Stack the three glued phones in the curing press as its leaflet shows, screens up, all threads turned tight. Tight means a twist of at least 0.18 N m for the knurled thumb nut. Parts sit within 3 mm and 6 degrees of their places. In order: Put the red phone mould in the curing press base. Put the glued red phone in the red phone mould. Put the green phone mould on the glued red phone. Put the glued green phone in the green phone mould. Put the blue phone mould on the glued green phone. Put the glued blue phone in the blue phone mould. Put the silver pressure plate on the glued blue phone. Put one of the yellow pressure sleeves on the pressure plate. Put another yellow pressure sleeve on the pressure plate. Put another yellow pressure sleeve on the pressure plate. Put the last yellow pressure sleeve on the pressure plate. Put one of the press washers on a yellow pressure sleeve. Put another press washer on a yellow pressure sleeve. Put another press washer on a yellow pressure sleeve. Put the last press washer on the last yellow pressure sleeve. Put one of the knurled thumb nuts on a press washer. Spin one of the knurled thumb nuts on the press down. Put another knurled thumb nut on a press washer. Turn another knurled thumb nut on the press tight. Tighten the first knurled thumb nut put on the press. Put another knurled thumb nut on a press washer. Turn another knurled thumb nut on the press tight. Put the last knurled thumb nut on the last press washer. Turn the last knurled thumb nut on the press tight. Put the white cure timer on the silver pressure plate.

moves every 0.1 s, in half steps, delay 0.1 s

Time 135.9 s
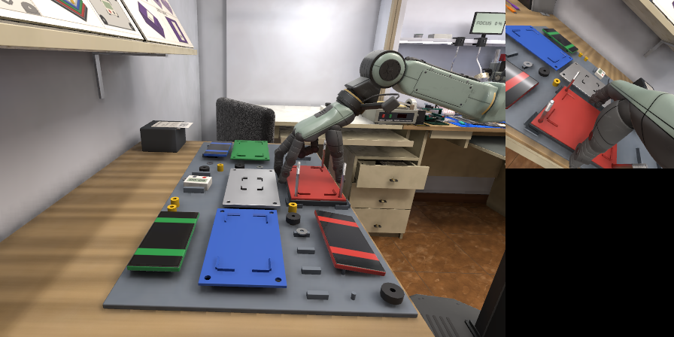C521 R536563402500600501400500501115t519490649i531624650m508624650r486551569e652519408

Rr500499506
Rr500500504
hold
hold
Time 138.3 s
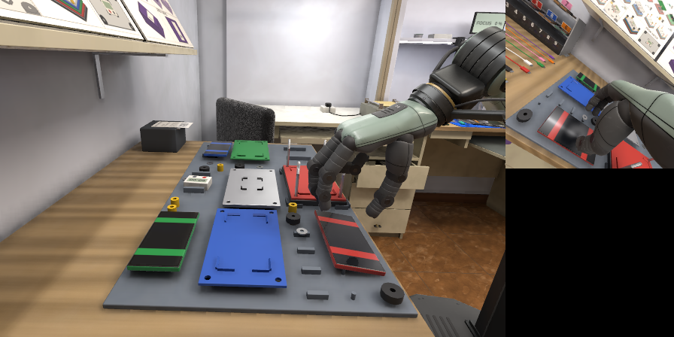C521 R540553349482598501402482501059t520518649i530596650m508595650r487548579e647518405

Ri500501500
hold
R501502501
R501516501500500503500
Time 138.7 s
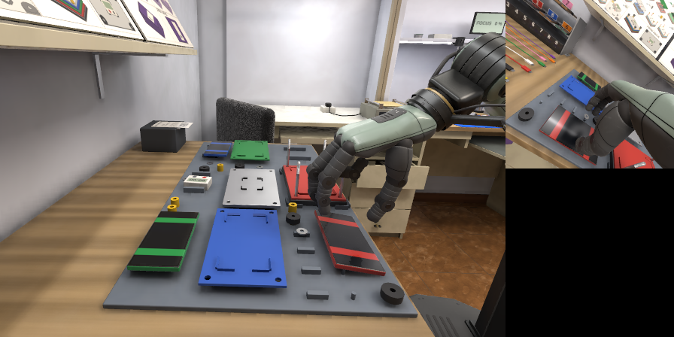C521 R540554349482598500402482501061t520516649i530596650m508596650r487549580e647519405

R501532501
R503536500
R501532499
R500526500
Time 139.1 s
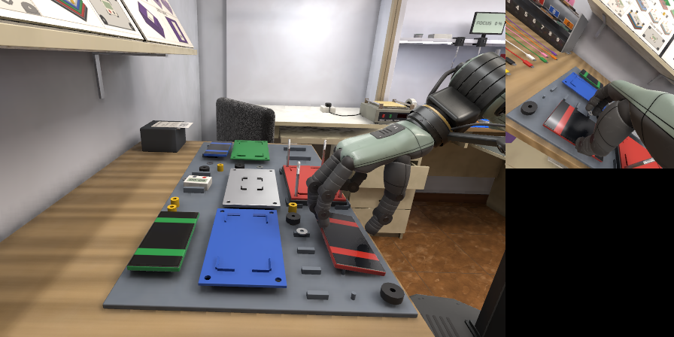C521 R541560349481598500402481501061t520516649i530596650m508596650r487549580e648519406

R499518501
R501510501
hold
hold
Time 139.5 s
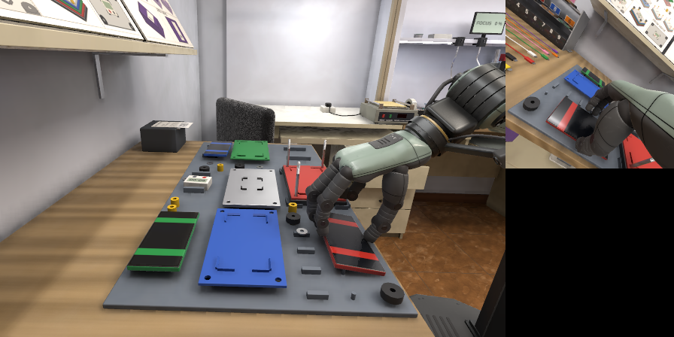C521 R541563349481598500402481501061t520516649i530596650m508596650r487549580e648519406

R497504500t500501500i500498500m500498500
Ri500495500m500495500
Rt500501500
Ri501500500m500499500
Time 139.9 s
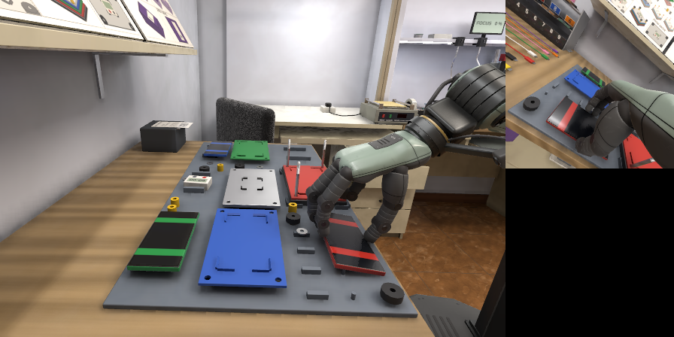C521 R541563349481598500402481501059t520515649i530594650m508594650r487549580e648519406

Rt500510499i500497499m500497499r500500499
Rt500511499i500496499m500496499r500500497
Rt501511499r500500496
Rt501511499i500497500m500495499
Rt501511499i500497500r500501497
Rm500494499
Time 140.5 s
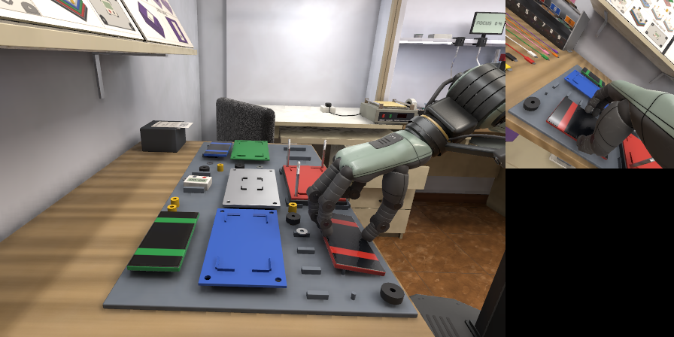C521 R541563349481598500402481501051t519521648i531590649m508593650r487549576e648519406

R499504501t501510499i499496500r500501498
Rt501511499m500493499r500500498
Rt501512498m500493498r500500498
Rt501514498i500495499m500492498
R500504500t501515498
hold
R500502500t501517498i499494499m499491498r500501499
hold
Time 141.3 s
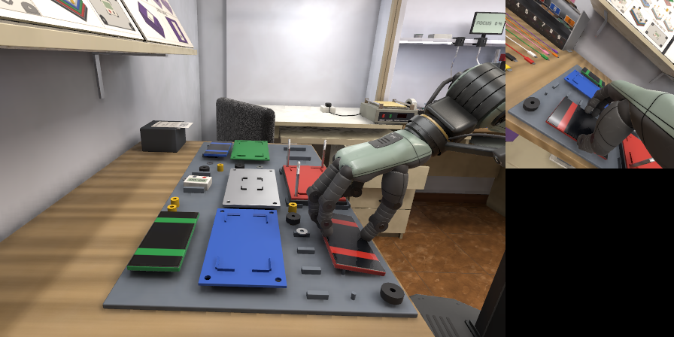C521 R541563349481598500402481501050t519522648i530589650m508593650r487550572e648519406

Rt502519497i499493499m500490497r500501498
R500502503
Rt502520496i500491499m500489497
Rt502521495i499491498r500500499
R500500500t502522495i499490498m499488496
Rt502523495m499487496r500500499
hold
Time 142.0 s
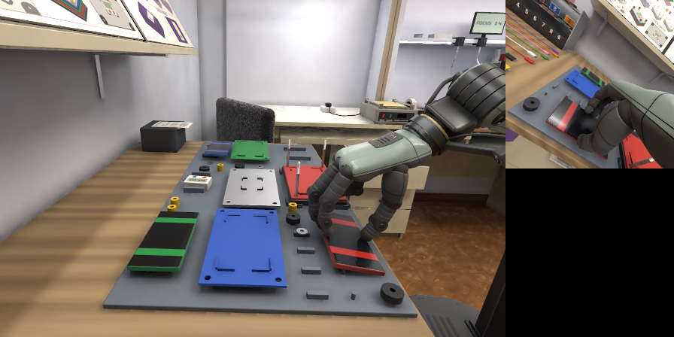C521 R541563349481598500402481501050t519522648i530590650m508593650r487551569e648519406

hold
R501488501t502524495r500501499
R501476501
R500464500
R499452499
